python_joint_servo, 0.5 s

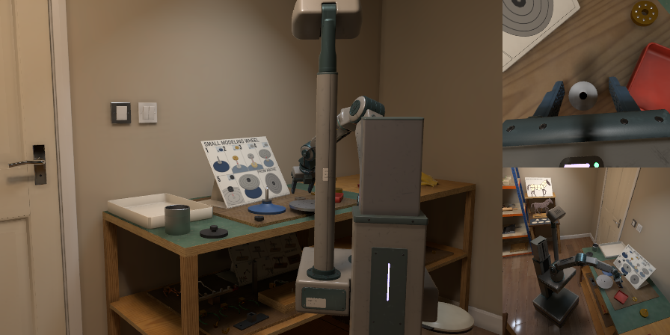R joints -1 43 33 86 131 -28 36, 712 265 62, 53 21 -82, 37 -93 0, 64. Torso joints 388. Base. Camera -1281 130 419, 98 17 -13, 17 -98 0
arm.servo_j([-0.013, 0.746, 0.580, 1.501, 2.283, -0.483, 0.637])
arm.gripper.move(0.064)
torso.move(0.388)
base.move(0.000, 0.000, 0.000)

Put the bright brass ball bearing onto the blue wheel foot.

arm.servo_j([-0.006, 0.917, 0.576, 1.136, 2.317, -0.550, 0.498])
